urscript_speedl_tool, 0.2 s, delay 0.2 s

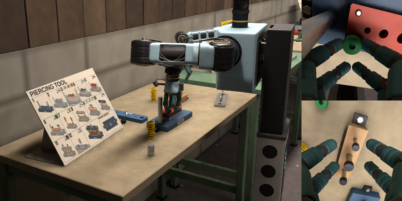R 157 546 2107, 0 100 0, 97 0 -26, 38, tips 19 -27 131, 19 27 131, -19 27 131, -19 -27 131. L 92 582 1715, 0 100 0, 36 0 93, 20, tips 19 18 131, 19 -18 131, -19 -9 128, -19 8 128. Base. Camera 665, 0 30 95, 100 1 0

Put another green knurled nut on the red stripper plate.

speedl(in_tool([0.000, 0.000, 0.000, 0.00, 0.00, 0.00]), a=5) # right
rq_move(167) # right
set_thumb([0.000, 0.000, 0.000]) # right
set_index([0.000, 0.000, 0.000]) # right
set_middle([0.000, 0.000, 0.000]) # right
set_ring([0.000, 0.000, 0.000]) # right
speedl(in_tool([0.011, 0.034, 0.000, 0.00, 0.04, -1.92]), a=5) # left
rq_move(192) # left
set_thumb([0.000, 0.008, 0.000]) # left
set_index([0.000, -0.012, -0.001]) # left
set_middle([0.000, 0.000, 0.000]) # left
set_ring([0.000, 0.000, 0.000]) # left
set_base([0.000, 0.000, 0.00])
